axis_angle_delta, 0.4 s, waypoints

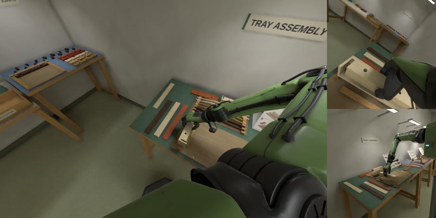R 366 -305 93, 1 3 -100, 80 60 2, 35, tips 15 22 124, 24 72 125, 6 72 125, -10 38 59. Base. Head -23 51. Camera 120 -30 687, 57 -24 -78, -39 -92 0

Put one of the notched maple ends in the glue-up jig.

position: 0.0 0.0 -2.6; rotation: -0.23 0.97 0.04 0.1; gripper: 2.0; thumb: 0.2 2.8 -0.8; index: -0.2 -1.5 -0.3; middle: -0.1 -1.5 -0.5; ring: 0.0 0.0 0.0
base: 0.0 0.0 0.0
